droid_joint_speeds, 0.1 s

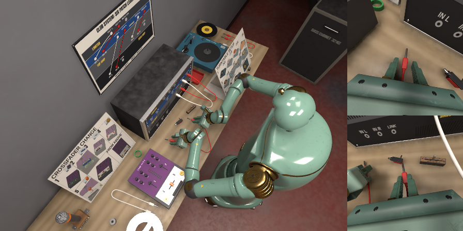R joints 68 21 -91 114 52 -103 117, 476 -14 64, 66 12 -74, 16 -99 -1, 13. L joints 54 30 -76 104 44 -107 123, 532 160 16, 64 22 -73, 33 -94 0, 36. Torso joints 354. Base. Camera 264 568 1298, 25 -39 -89, -84 -54 0

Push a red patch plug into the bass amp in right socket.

[0.00, 0.00, 0.00, -0.02, 0.00, 0.02, -0.02, 1.00, -0.01, -0.01, -0.01, -0.05, -0.03, 0.05, -0.02, 0.67, 0.000, 0.000, 0.000, 0.00]
